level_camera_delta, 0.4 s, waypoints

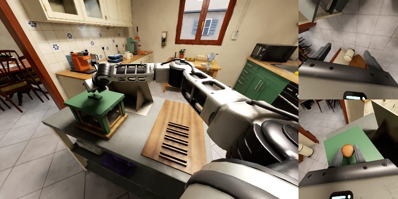R -309 257 488, -65 58 48, 60 0 80, 34. L -488 150 -9, -31 93 21, 18 27 -95, 102. Base. Head -39 34. Camera 519, 0 56 83, 100 0 0

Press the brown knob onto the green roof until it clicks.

R499507500500500500490 L500500500 B500500500 E501500
